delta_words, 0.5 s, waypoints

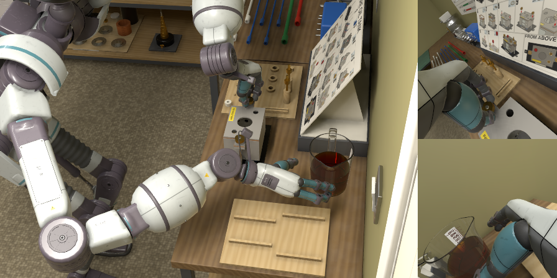R 180 1296 1170, 70 49 52, 60 0 -80, 116, tips 22 -11 153, 30 126 155, 6 126 154. L 26 1256 1460, -1 100 1, -51 1 -86, 15, tips 22 -41 153, 34 -77 154, 8 -76 154. Base. Camera 2238, -5 70 72, 100 7 0

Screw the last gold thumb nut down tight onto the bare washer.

R away 1 tipaway 0 open 1t500500500i500501500m500500500 L right 1 away 2 tipnear 1 cw 54 close 15t504465485i496519493m499516493 B500500500
